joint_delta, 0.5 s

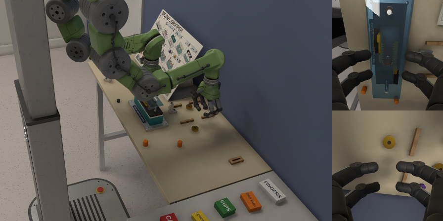R joints -5 7 24 71 135 128 40, 522 -160 86, 0 0 -100, -17 99 0, 25, tips 18 -20 131, 18 20 131, -18 20 130, -18 -21 131. L joints -37 -13 23 103 119 149 -23, 336 6 110, -1 1 -100, 100 0 -1, 49, tips 18 32 135, 18 -32 134, -18 -32 134, -18 32 133. Torso joints 817. Base. Camera -235 -1213 1050, 38 70 -60, 90 -42 8

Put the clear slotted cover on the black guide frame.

Rt500500500i500500500m500500500r500500500 L500508482500520475520485t500492497i498513496m498514495r498487496 B500500500
